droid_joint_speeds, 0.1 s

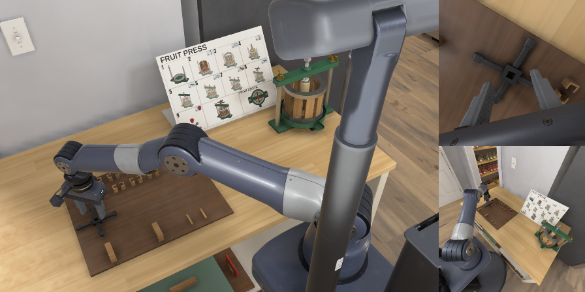R joints -44 81 22 0 76 89, 547 472 55, 1 0 -100, 71 70 0, 51. Torso joints 547. Base. Camera -342 485 1041, 66 -32 -68, -47 -88 -4

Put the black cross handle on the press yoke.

[0.00, 0.16, -0.05, 0.00, -0.11, 0.00, 0.57, 0.001, 0.000, 0.000, 0.00]
